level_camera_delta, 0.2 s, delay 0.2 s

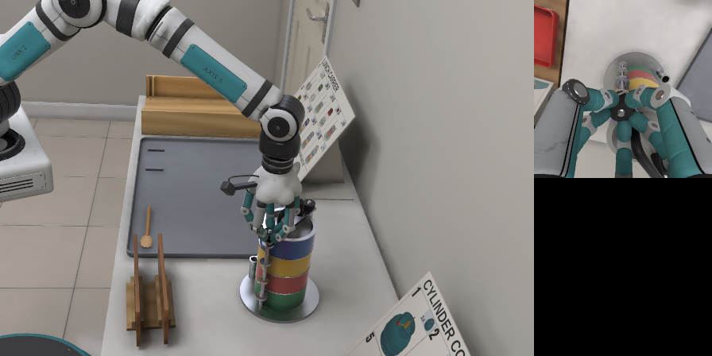R 78 775 1037, 0 100 0, 49 0 87, 23, tips 0 -21 144, 17 -6 145, 5 17 145, -10 17 145, -18 -12 145. Base. Camera 997, 5 53 85, 100 -9 0

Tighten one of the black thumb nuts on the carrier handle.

R501501499501497499493t500527481i462513467m481465466r523467466l537520467 B500500500
